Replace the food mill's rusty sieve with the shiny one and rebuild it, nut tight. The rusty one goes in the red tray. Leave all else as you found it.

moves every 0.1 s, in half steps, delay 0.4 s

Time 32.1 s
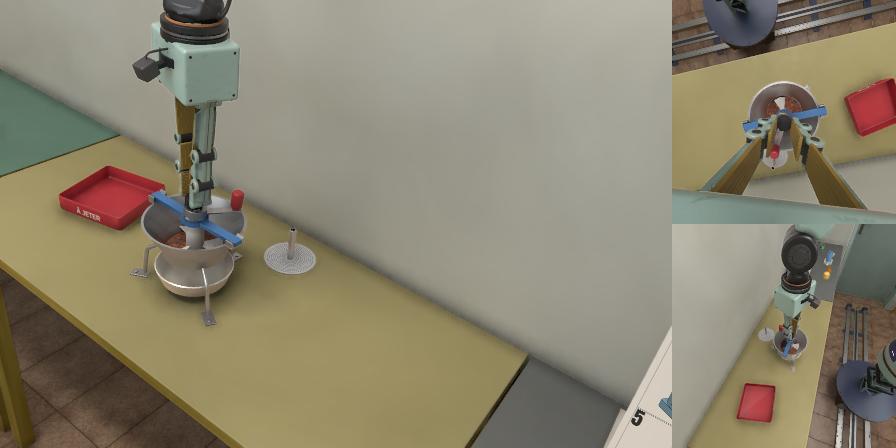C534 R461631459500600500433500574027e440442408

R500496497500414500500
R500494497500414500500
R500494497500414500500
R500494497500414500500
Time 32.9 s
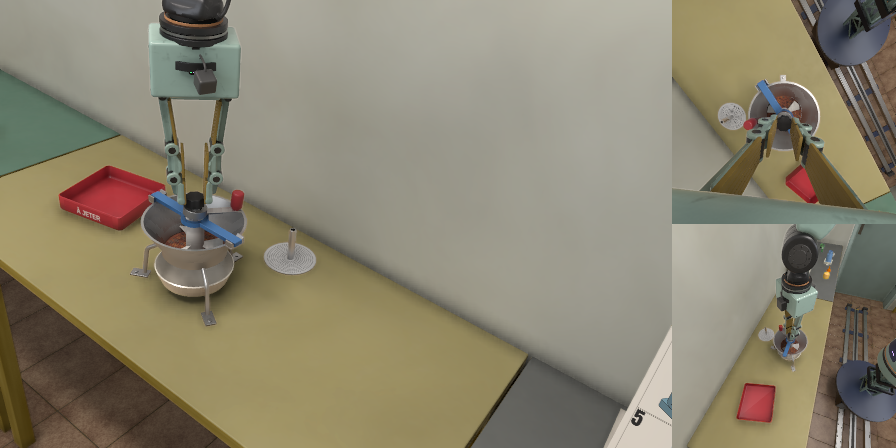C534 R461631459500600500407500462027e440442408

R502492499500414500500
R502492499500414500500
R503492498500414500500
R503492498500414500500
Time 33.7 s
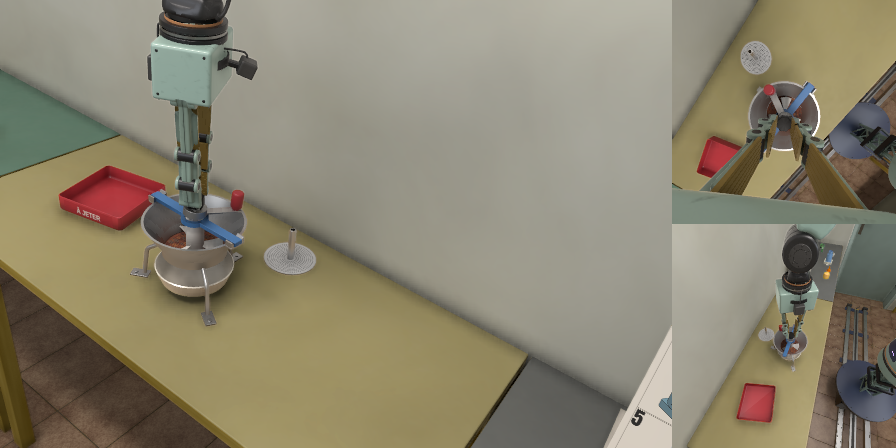C534 R461631459500600500504501400027e440442408

R502490499500424500500
R502490499500454500500
hold
hold
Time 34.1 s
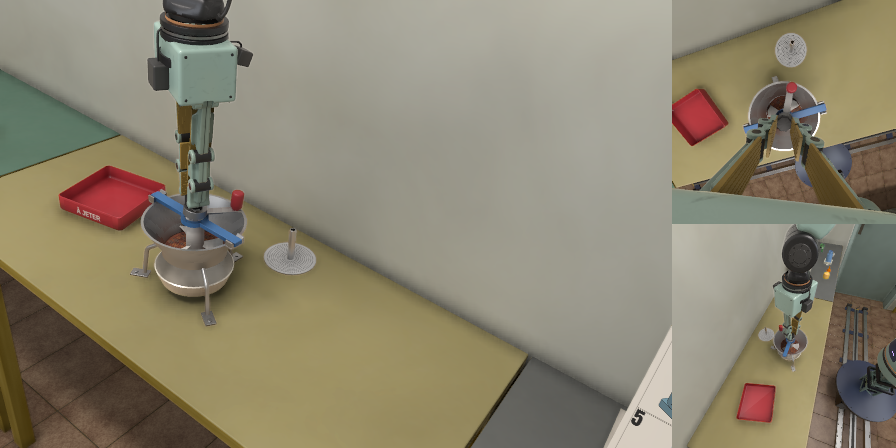C534 R461631459500600500560501420027e440442408

R502490499500500500513
hold
hold
hold
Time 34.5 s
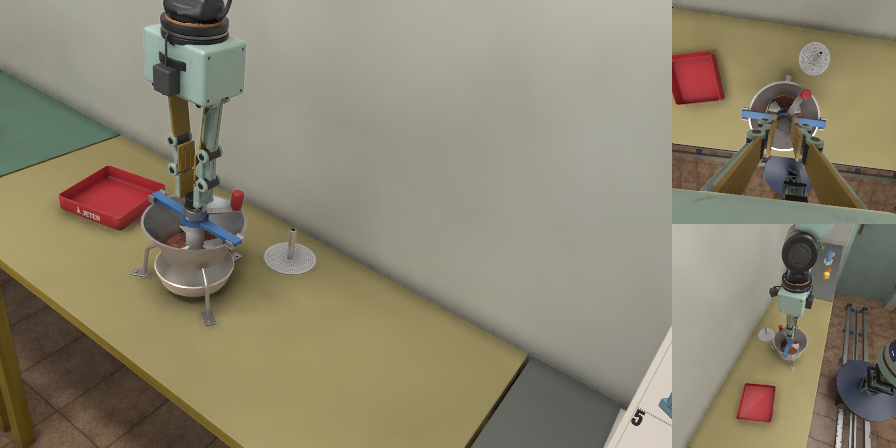C534 R461631458499600500580501440027e440442408

hold
R500502500500524500500
R500502500500558500500
R500502500500580500500
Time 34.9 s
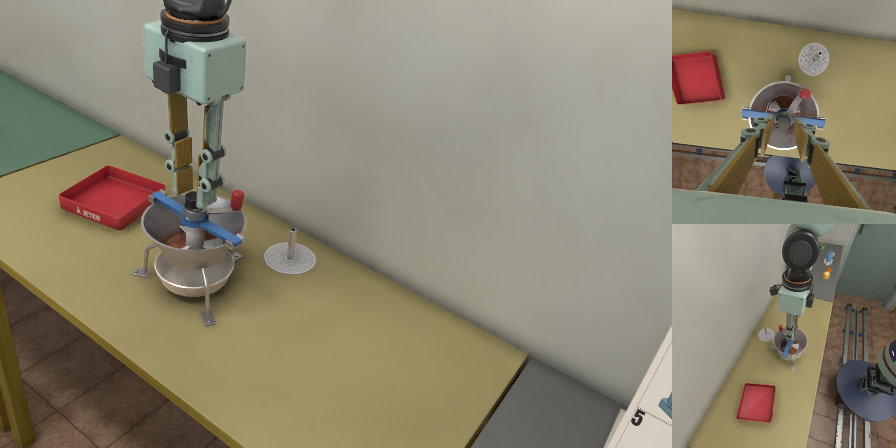C534 R461630458500600500580501440040e440441407

R500502500500584500500
R500502500500584500500
R501502502500584500500
R500502500500584500500
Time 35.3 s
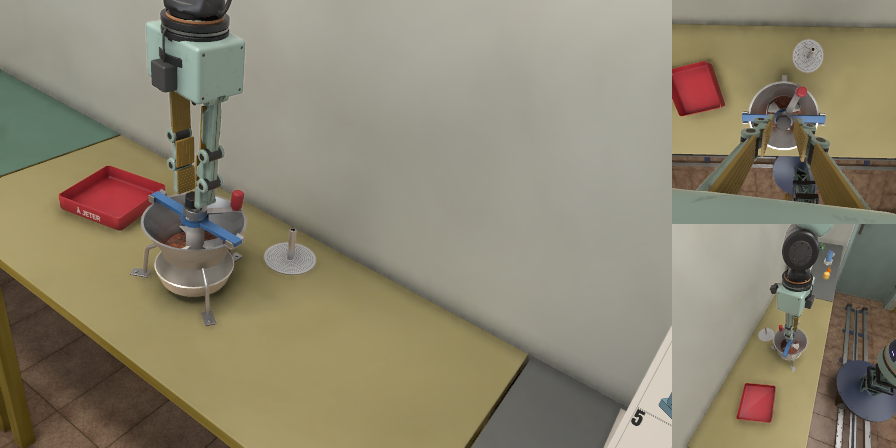C534 R461630458499600500562501421040e440441407

R500502500500584500500
R500502500500586500500
R500500500500586500500
R498502501498584501500
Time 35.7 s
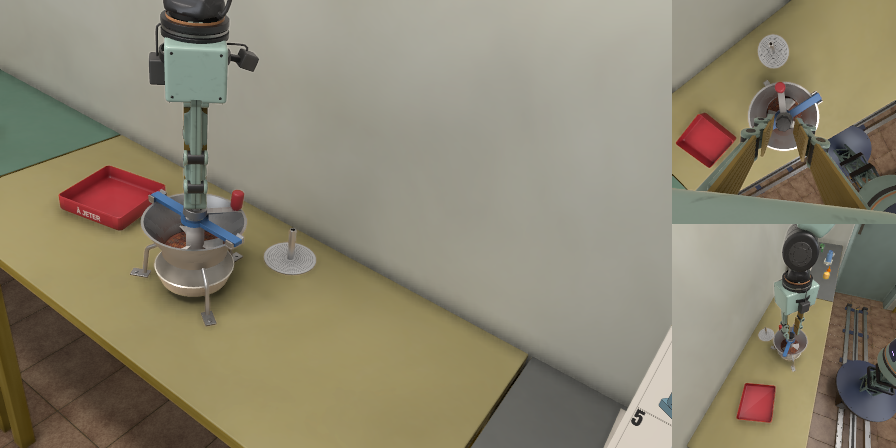C534 R461631458500600501505501400040e440442407

R498502501498584501500
R500502500500584500500
R500502500500584500500
R500502500500584500500
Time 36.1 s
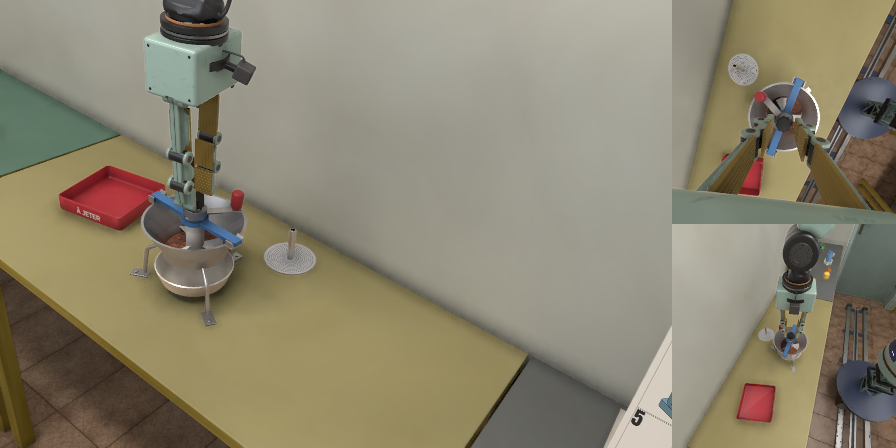C534 R461631458500600501446501416040e440442408

R500502500500572500500
R499500498500540500500
R500500500500512500500
hold
